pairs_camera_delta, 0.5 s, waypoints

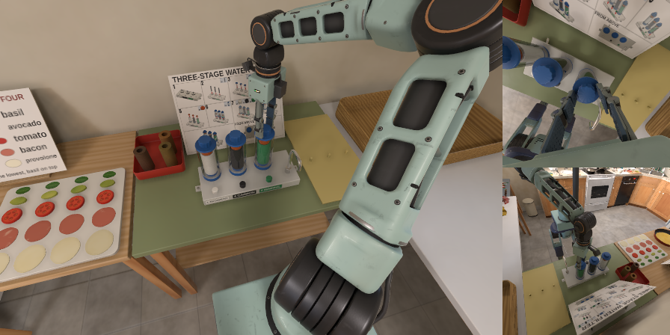R 42 -129 735, 0 62 78, 57 -65 51, 49. Base. Head -15 52. Camera 715, 0 -62 -78

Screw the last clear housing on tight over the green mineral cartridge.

position x=+0 y=+0 z=+0 rotation rx=-0.3 ry=-39.5 rz=-49.6 grip=-1 | base forward=+0 left=+0 turn_left=+0.0 | head pan=+0.1 tilt=-0.1
